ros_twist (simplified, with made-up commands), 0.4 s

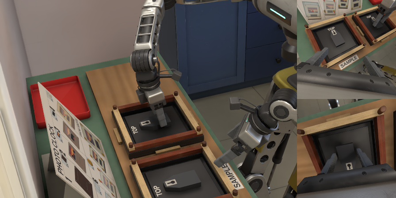R 452 -99 63, -17 1 -99, 9 100 0, 62. L 388 213 142, 45 -46 -77, -71 -71 0, 110. Base. Camera 872 1083 955, -26 -79 -55, -93 36 -8

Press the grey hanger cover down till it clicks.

right_twist: {linear: {x: 0.000, y: 0.000, z: 0.009}, angular: {x: 0.00, y: 0.00, z: 0.00}}
right_gripper: {position: 0.062}
left_twist: {linear: {x: 0.000, y: 0.000, z: 0.000}, angular: {x: 0.00, y: 0.00, z: 0.00}}
left_gripper: {position: 0.110}
cmd_vel: {linear: {x: 0.000, y: 0.000}, angular: {z: 0.000}}
